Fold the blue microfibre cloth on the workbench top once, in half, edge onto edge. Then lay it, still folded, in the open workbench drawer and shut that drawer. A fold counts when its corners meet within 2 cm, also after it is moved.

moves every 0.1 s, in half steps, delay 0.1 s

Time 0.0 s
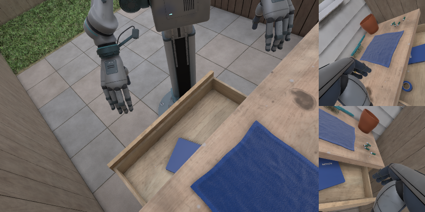C556 R452616340501600500511500401093t515490622i521603619m504605623r487605619l472601598e457527438 L560603374499600501488499599093t515510622i521397619m504395623r487394619l472398598e619569460

hold
Lm500501500
Li498500500m500515501r500508502l500502501
Li496500500m500539494r500536501l501519507
Li495500500m501558477r501558485l504543503
Lm502551466r503561464l508560482
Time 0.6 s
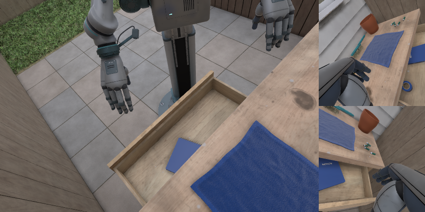C556 R452616340501600500511500401093t515490622i521603619m504605623r487605619l472601598e457527438 L560603374499600501488499599086t515510622i518397619m504422622r487417622l472409603e619569460

Lm502530470r504539462l509549468
Li499500500r503516472l506526473
Lm501503493
Lm500501498l502501494
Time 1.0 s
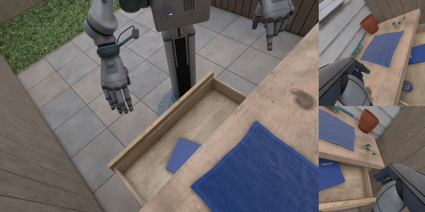C556 R452616340501600500511500401093t515490622i521603619m504605623r487605619l472601598e457527438 L560603374499600501488499599065t515510622i516397619m506463588r491468582l480467576e619569460

Rm500499500 Lr500501498l501501495
Ri498500500m500485501r500493502l500498501 Lr500501498l501500496
Ri496500500m500461494r500464501l501481507
Ri495500500m501442477r501442485l504457503 Lr500500499
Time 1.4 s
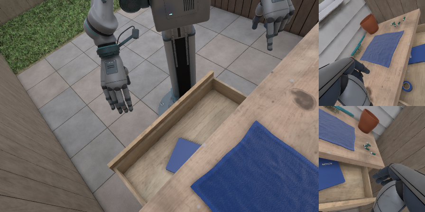C556 R452616340501600500511500401093t515490622i520603619m504596624r487601621l472600599e457527438 L560603374499600501488499599065t515510622i516397619m506464587r491469579l481467571e619569460

Rm502449466r503439464l509440482 Ll501500500
Rm502470470r504461462l509452467
Rr503484472l507474470
Rm501497493r501497489l503492483
